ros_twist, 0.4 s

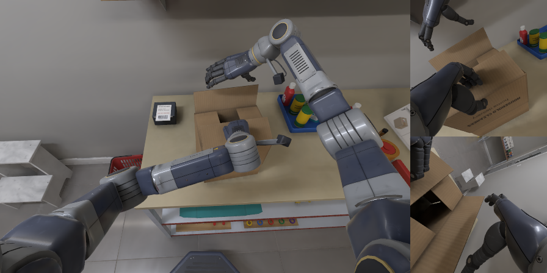R 681 -86 375, 41 9 -91, -21 98 0, 96, tips 16 -37 106, 21 130 107, 4 130 108, -12 130 105, -31 125 83. L 487 -125 290, 22 -20 -96, -97 -11 -20, 36, tips 14 -24 124, 21 -70 125, 4 -79 125, -12 -78 121, -28 -73 109. Base. Head 1 53. Camera 107 0 824, 60 1 -80, 1 -100 0

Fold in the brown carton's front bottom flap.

right_twist: {linear: {x: 0.090, y: 0.021, z: -0.044}, angular: {x: 0.00, y: 0.00, z: 0.00}}
right_gripper: {position: 0.096}
right_thumb: {thumb_x: 0.000, thumb_y: 0.000, thumb_z: 0.000}
right_index: {index_x: 0.000, index_y: 0.000, index_z: 0.000}
right_middle: {middle_x: 0.000, middle_y: 0.000, middle_z: 0.000}
right_ring: {ring_x: 0.000, ring_y: 0.000, ring_z: 0.000}
right_little: {little_x: 0.000, little_y: 0.000, little_z: 0.000}
left_twist: {linear: {x: -0.011, y: -0.003, z: -0.002}, angular: {x: 0.00, y: 0.00, z: 0.00}}
left_gripper: {position: 0.047}
left_thumb: {thumb_x: 0.000, thumb_y: 0.010, thumb_z: 0.000}
left_index: {index_x: 0.000, index_y: -0.011, index_z: 0.000}
left_middle: {middle_x: -0.002, middle_y: -0.001, middle_z: -0.002}
left_ring: {ring_x: 0.000, ring_y: -0.004, ring_z: -0.001}
left_little: {little_x: 0.000, little_y: -0.011, little_z: 0.000}
cmd_vel: {linear: {x: 0.000, y: 0.000}, angular: {z: 0.000}}
head: {pan: 0.00, tilt: 0.00}
